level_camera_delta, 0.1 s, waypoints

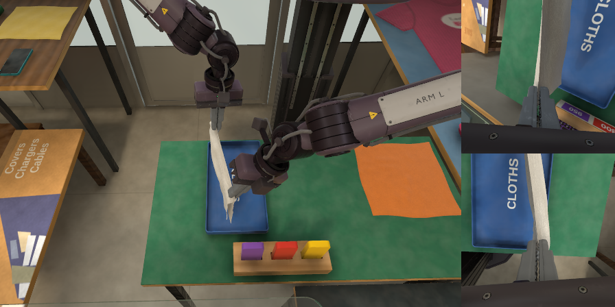R -39 592 507, -9 98 -16, -97 -12 -20, 2. L 9 597 309, -51 86 -5, 84 51 18, 2. Base. Camera 1539, 0 82 57, 100 0 0

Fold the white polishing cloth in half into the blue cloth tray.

R484503509500520503499 L449501501498520506498 B500500500
